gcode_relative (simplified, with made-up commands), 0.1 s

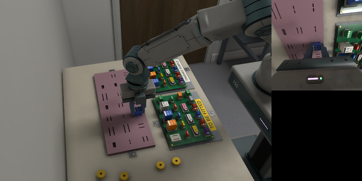R 574 -21 22, 0 1 -100, -100 0 0, 27. Base. Camera 711 566 730, -15 -69 -71, -98 22 0

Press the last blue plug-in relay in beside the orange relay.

G91 G1 X-0.4 Y0.1 Z9.7 A0.0 B0.0 C0.0 S0.0
